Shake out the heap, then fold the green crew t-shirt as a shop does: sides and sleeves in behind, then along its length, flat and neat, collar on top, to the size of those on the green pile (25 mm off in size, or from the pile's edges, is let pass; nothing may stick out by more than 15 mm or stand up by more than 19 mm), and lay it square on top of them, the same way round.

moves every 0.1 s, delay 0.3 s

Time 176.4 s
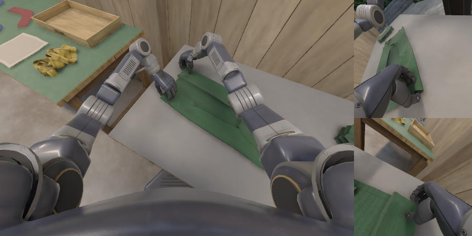C563 R514635405500600500429500570035t515522625i521572625m504572625r487572622l472575609e557587314 L485635358501600500416501553034t515478624i521429626m504429625r488428622l472426609e432595308 E500562

Rt500507499i500494500m500495500r500494500l500495500 L501502498t500496500i500506500m500505500r500505500l500506500
R501502498i500494500m500495500r500494500l500495500 Lt500496500i500505500m500505500r500505500l501506500
R502502497t500505500i500494500m500494500r500494500l500495500 L501502498t500496500i500505500m500504500r500505500l501506500
R502501497t500505500i500494500m500494500r500494500l500495500 L501502498t500496500i500506499m500504500r500505500l500506500
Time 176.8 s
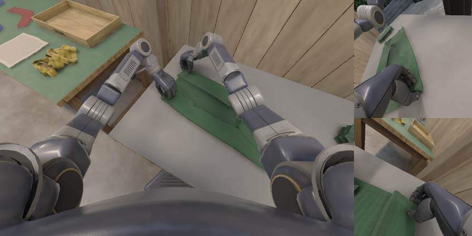C563 R515635404500600500429500570022t515528625i521564626m504565626r487564622l472567609e557588314 L486635357500600500416501554021t515472624i521438625m504436625r488435622l472434610e432595308 E500562

R502502497t500505500i500493500m500494500r500494500l500495500 L501502498t500496500i500506500m500504501r500505500l500506500
R501502497t500506499i500493499m500494499r500494499l500495500 L501502498t500496500i500505500m500504501r500505500l500506500
R501502497t500507500i500492499m500494500r500494499l500495500 L501502498t500495500i500505500m500504501r500505500l500506500
Ri500492498m500494499r500494500l500494500 L501503499t500495500i500506499m500505500r500505500l500506500
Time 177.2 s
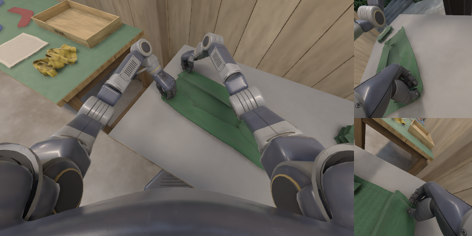C563 R515635403500600500429500570011t515532625i521558626m504558626r487556622l472561609e558589313 L487635357500600500415500553010t515468624i521444625m504442625r488441622l472441610e432595308 E500562

Rt500507499m501494499r500495500l501494500 L500503499t500494500i500506499m500505500r500505500l500505499
R501503499t500505499i500496499m501495499l501494500 Lt500494500i500505499m500505500r500506500
Rt502520493i499491496m501494497 Lt500493499m500505500
Rt504533485i498483492m501491495 Lt501488496i499506498m500502499
